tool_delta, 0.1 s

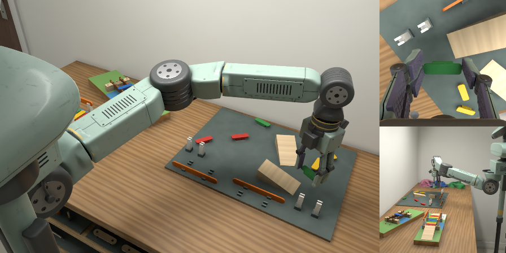R 323 597 625, 1 100 0, -52 0 85, 57. Base. Camera 693, 1 60 80, 100 -2 0

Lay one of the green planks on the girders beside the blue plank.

R515548492499501508491 B500500500
